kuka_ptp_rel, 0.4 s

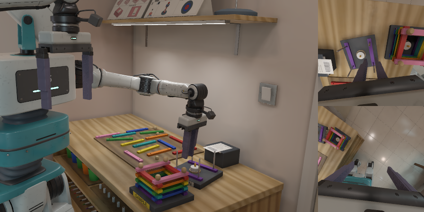R joints 137 31 -99 101 -47 98 -110, 356 -110 405, 0 0 -100, 0 -100 0, 128. L joints 68 59 -65 84 -101 101 9, 473 405 110, -11 3 -99, -24 -97 0, 27. Torso joints 384. Base. Camera 925 -667 572, -47 85 -23, 87 49 3

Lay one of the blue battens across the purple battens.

R: PTP_REL {A1 -0.02, A2 0.05, A3 -0.01, A4 0.00, A5 -0.02, A6 0.01, A7 -0.04}
L: PTP_REL {A1 0.02, A2 13.69, A3 3.44, A4 8.06, A5 4.68, A6 1.63, A7 -7.42}
